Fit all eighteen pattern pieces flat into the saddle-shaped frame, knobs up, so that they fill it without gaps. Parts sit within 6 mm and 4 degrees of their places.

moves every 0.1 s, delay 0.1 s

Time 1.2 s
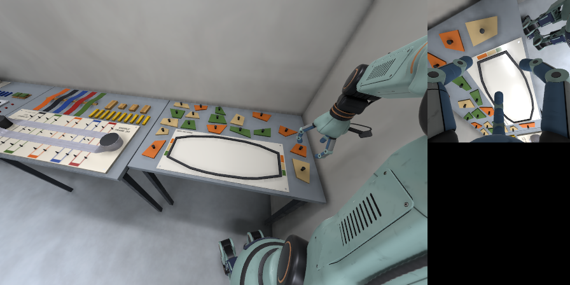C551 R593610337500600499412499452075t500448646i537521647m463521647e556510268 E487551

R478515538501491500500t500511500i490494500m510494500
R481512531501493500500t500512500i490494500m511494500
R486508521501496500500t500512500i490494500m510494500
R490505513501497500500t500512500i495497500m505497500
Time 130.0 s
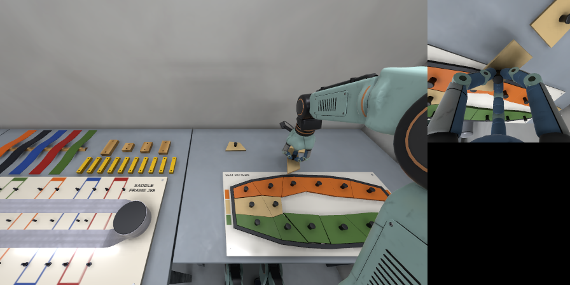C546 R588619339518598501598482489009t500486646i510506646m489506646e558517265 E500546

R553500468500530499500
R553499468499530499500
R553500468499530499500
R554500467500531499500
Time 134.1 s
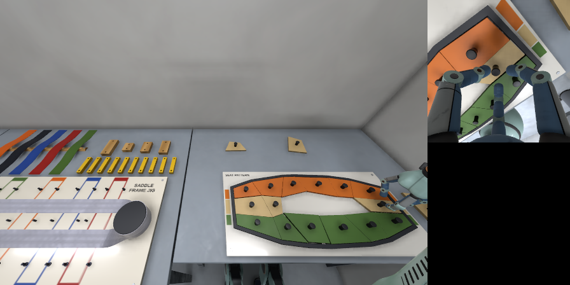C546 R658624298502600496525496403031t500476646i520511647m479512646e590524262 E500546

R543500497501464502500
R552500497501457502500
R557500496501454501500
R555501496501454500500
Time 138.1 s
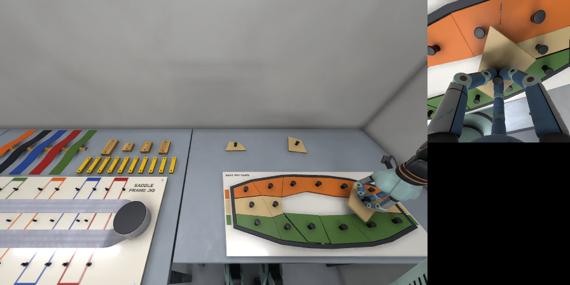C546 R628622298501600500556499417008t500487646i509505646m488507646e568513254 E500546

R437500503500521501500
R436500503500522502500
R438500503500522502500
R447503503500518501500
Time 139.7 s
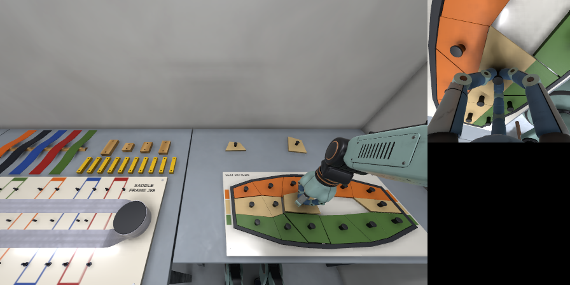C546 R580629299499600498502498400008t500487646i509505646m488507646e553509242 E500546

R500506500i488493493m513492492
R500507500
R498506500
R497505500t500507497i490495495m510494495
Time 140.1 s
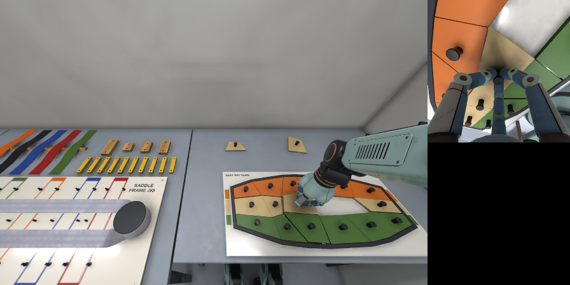C546 R580632299498600497501497400008t500488646i509505646m488507646e554509244 E500546

Rt500503499i497498499m503498499
Rt500499500i501501500m499501500
Rt500497500i503502500m497502500
Rt500495500i504503500m496502500
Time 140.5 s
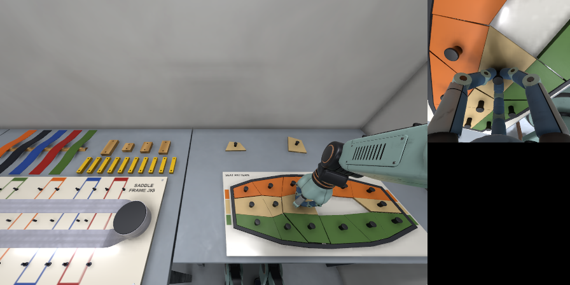C546 R579633299498600497501497400010t500486646i510506647m487508647e554509244 E500546

Rt500490500i511507500m491505500
Rt500492500i509505500m494503500
Rt500495500
Ri502501500
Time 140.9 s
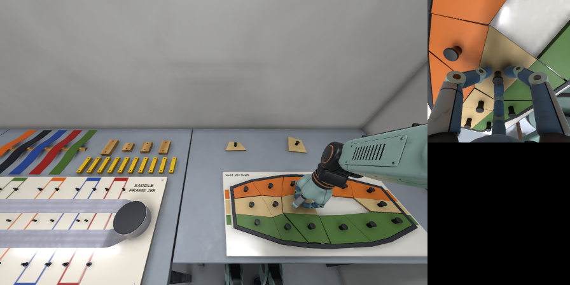C546 R579633299498600497501497400029t500477646i519511647m480512646e554509244 E500546

hold
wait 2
R500491500
R499482500
R497479504500499499500
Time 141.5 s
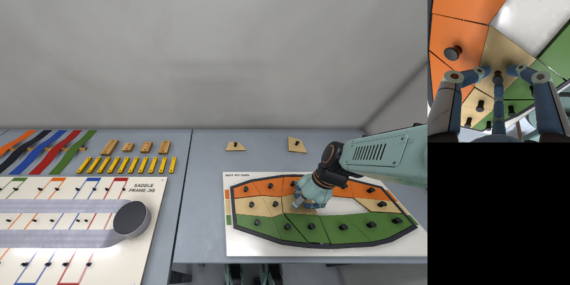C546 R579631299498600497501497400031t500476646i520512647m480512646e554509243 E500546

R493483510500497500500
R487490520500495500500
R480495529500493500500
R472499540501490500500
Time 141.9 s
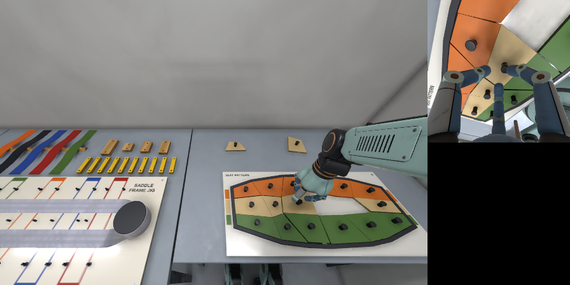C546 R576624304499600497505497400031t500476646i520512647m480512646e553509241 E500546

R467500548501488501500
R465501552501488501500
R464501554501487500500
R463500553501487500500
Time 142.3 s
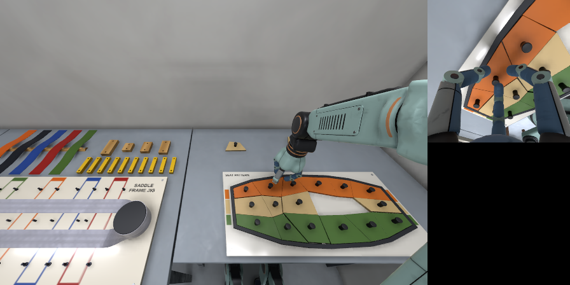C546 R563624323500600498522498402031t500476646i520512647m480512646e554512253 E500546

R464500553501487501500
R464501553502487501500
R464501553502487500500
R464500553502487500500
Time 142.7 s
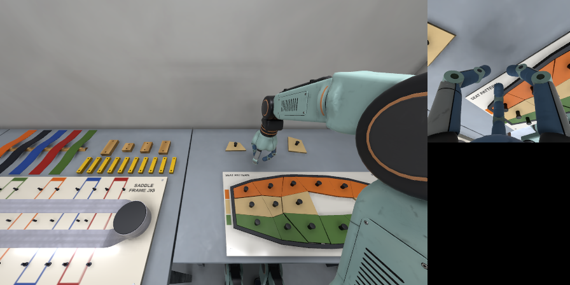C546 R545624349500600499543499410031t500476646i520512647m480512646e550523275 E500546

R466501551501488501500
R471503544501490501500
R477506534501492500500
R485508522501494500500
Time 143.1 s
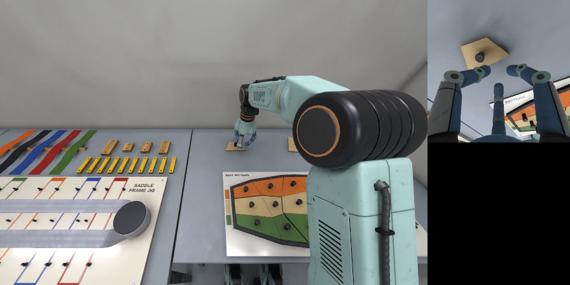C546 R531625369500600499557499418031t500476646i520512647m480512646e544536289 E500546

R492508514501496500500
R497505507
hold
hold
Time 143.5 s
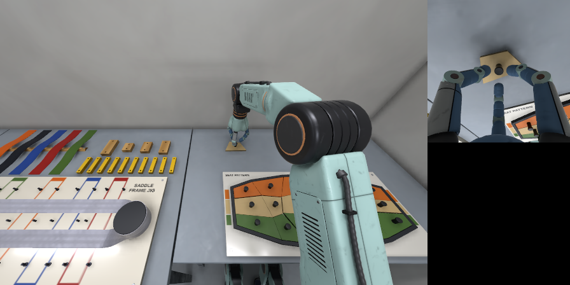C546 R528627374501600500561499421031t500476646i520512647m480512646e543540293 E500546

hold
R500506499
R501511498t500505500i496498500m504498500
R501514499
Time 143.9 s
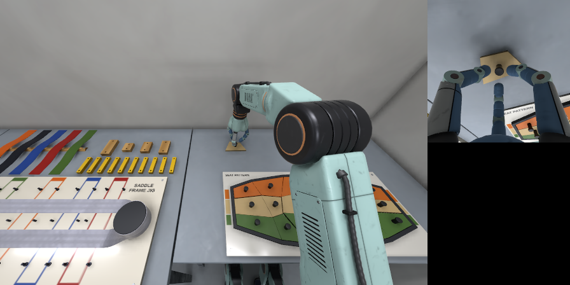C546 R528629374501600500561500421031t500476646i520512647m480512646e543540293 E500546

R500514500i496497500m504498500
R500510500t500505500i496497500m504498500
R500506500i496497500m504498500
Rt500504500i495498500m504497500
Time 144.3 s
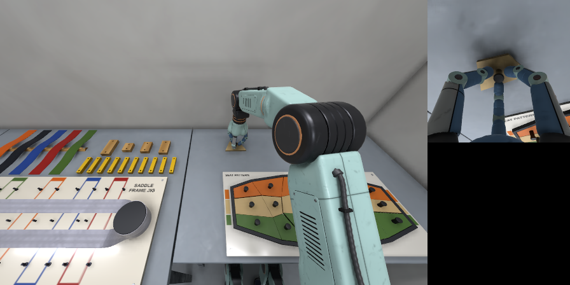C546 R528634374501600500561500421019t500483646i515509647m485509647e543541294 E500546

Rt500505500i495498500m504497500
Ri495498500m504497500
Rt500501500i499499500m504497500
R500499500t500503498i495497497m504498497
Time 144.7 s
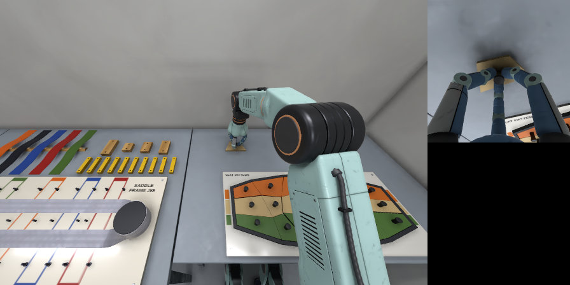C546 R528634374501600500561500421011t500487647i512507647m488507647e543541294 E500546

R500494500t500507496i490494494m509495494
R501487500t500511494i485492491m513493491
R504480497
R509475493
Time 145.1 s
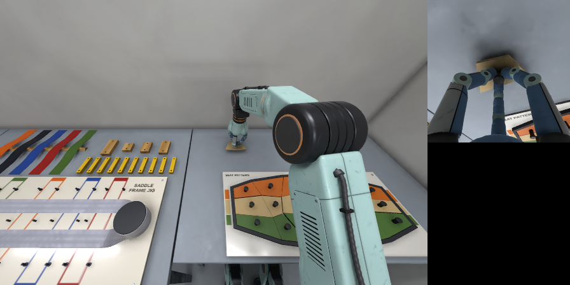C546 R528631374501600500561500421009t500487646i511506647m489506646e543540293 E500546

R518478486i487492492
R527485480m512493493
R536492473500499500500
R544497467
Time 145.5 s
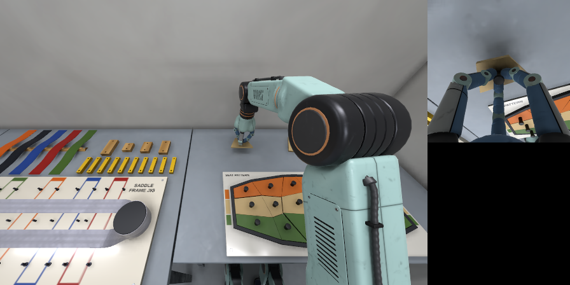C546 R536623368500600500561500421009t500488646i511506646m489506646e547533286 E500546

R547499464
R548500463499499500500
R548500464
R547500465500499499500
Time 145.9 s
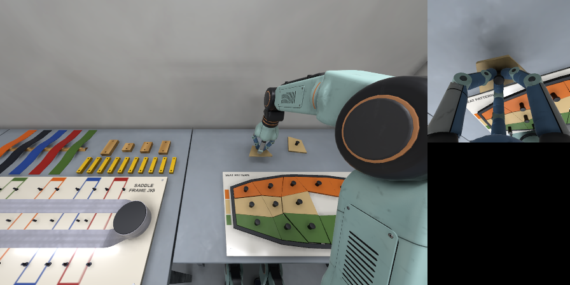C546 R558622351500600500562501422008t500488646i511506646m489506646e555521272 E500546

R549500464500499499500
R548499464
R548499464499499499500
R547500464
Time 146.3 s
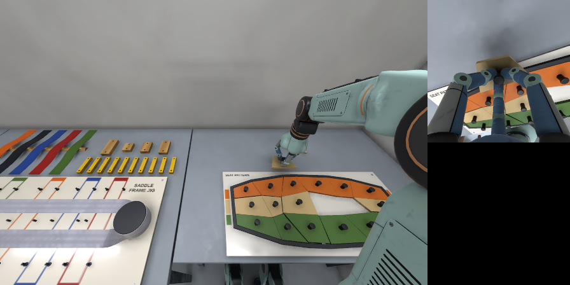C546 R579622336500600501563501423008t500488646i510506646m489506646e559516261 E500546

R548500464499499499500
R548500465
R549500464499499500500
R549499463
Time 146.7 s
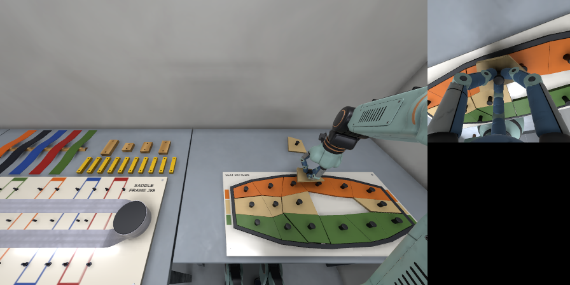C546 R600622320500600501564501423008t500488646i510506646m489506646e562514256 E500546

R549499463499499499500
R546500465
R540504470499499499500
R532508477
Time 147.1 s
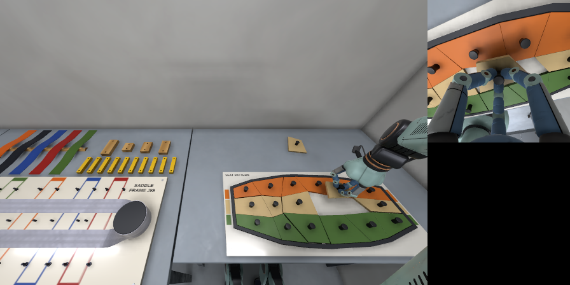C546 R618622306500600501565501424008t500488646i510506646m489506646e565513254 E500546

R521513485
R513516491
R506512496i487491492m512494493
hold
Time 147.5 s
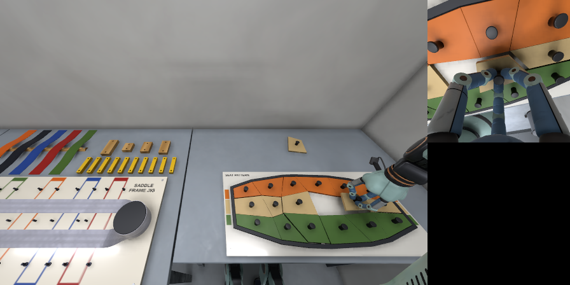C546 R628628298500600500566500425008t500488646i510506646m489506646e571515256 E500546

hold
hold
R497502500501499498500
R495504500502498497500
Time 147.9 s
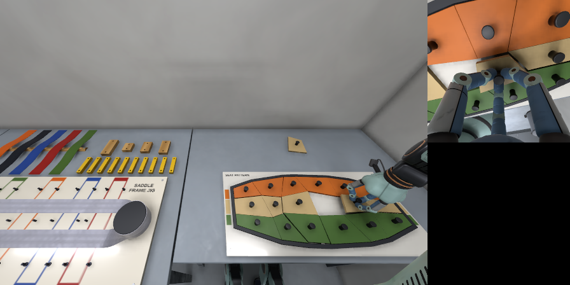C546 R629628298500600500566500425008t500488646i511506646m489506646e571515256 E500546

R496504500
R499505500
R500507500
R500507500
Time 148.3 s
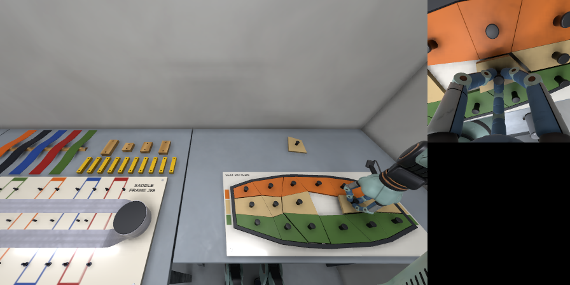C546 R627630298503600502567499426008t500488646i511506646m489506646e570515256 E500546

R502506500
R505504499501499500500t500508496i490493494m509495495
R504502499t500503499i496498498m503498499
R501500500500500500500t500499500i501501500m499501500
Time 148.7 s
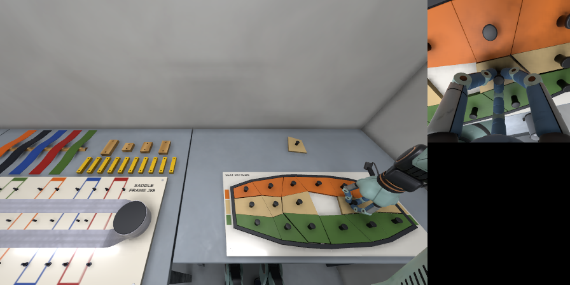C546 R628633298503600502567500426009t500488646i511506646m489506646e572516257 E500546

Rt500497500i503501500m497502500
R500500500t500495500i504502500m496502500
Rt500490500i509505500m492505500
Rt500492500i507504500m493504500
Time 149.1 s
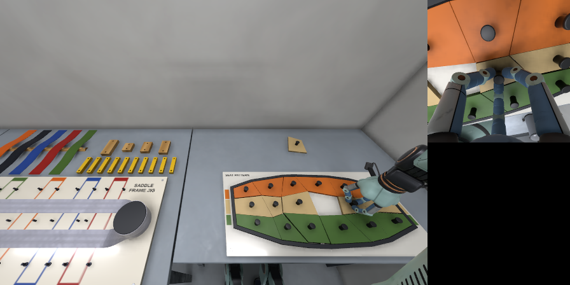C546 R629633298503600502567500426017t500483646i514508647m486508646e572516257 E500546

hold
hold
hold
hold
hold
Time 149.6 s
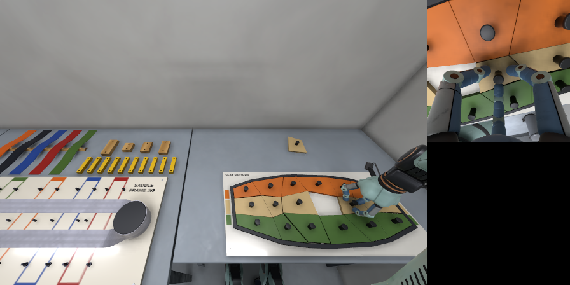C546 R629633298503600502567500426031t500476646i520512647m480512646e572516257 E500546

R500491500
R500483501
R499480505
R498482510500499500500
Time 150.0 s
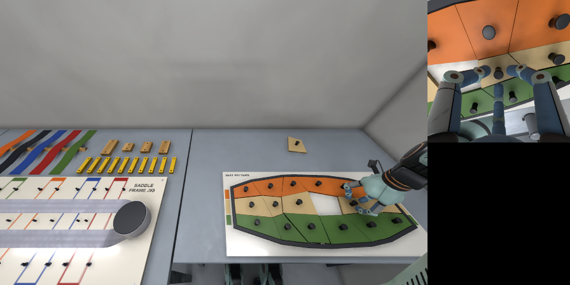C546 R629627299503600503567500426031t500476646i520512647m480512646e570514255 E500546

R495489520499498501500
R493495531500496501500
R490499543500495500500
R487500551500494500500
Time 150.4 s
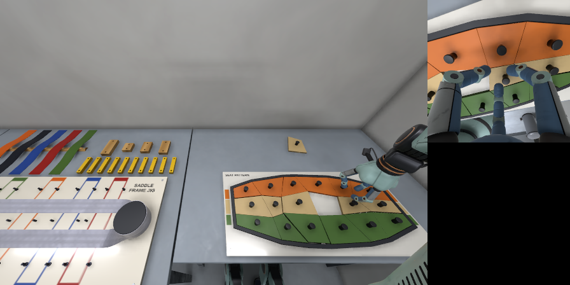C546 R625624312502600502571500430031t500476646i520512647m480512646e570516259 E500546

R486501554500494501500
R486501556500494501500
R487500555500494500500
R486500555500494500500
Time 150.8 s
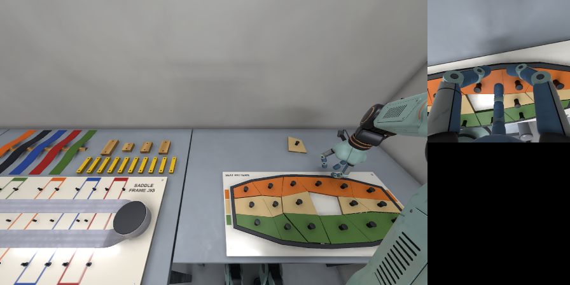C546 R619624336502600501577499437031t500476646i520512647m480512646e574523271 E500546

R486500554500494501500
R486500554501494501500
R486501554501494501500
R487501553500494500500
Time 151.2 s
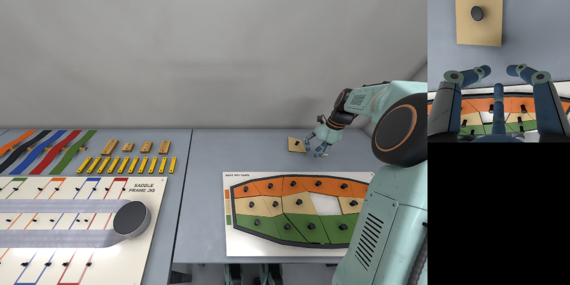C546 R613624360500600500583500444031t500476646i520512647m480512646e576535285 E500546

R489503545500495500500
R491505535501496500500
R494507524501497500500
R497508514501498500500
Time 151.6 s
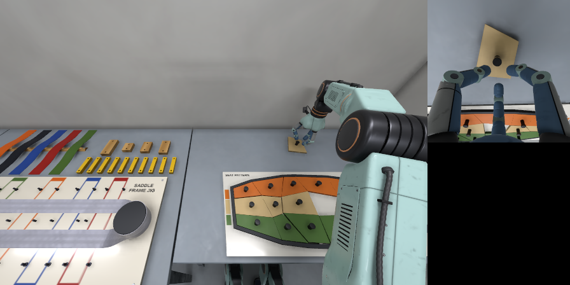C546 R609626376501600500586499450031t500476646i520512647m480512646e578549296 E500546

R499505506
hold
R500500500
hold
R500501500
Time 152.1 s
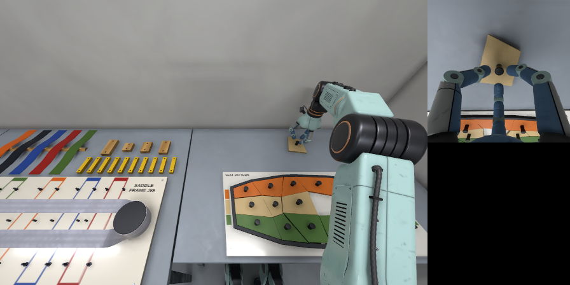C546 R609627377501600500587500450031t500476646i520512647m480512646e578550297 E500546

R501506499
R501512499t500504501i496498500m503498501
R501514499
R500513500t500505500i495497500m504498500
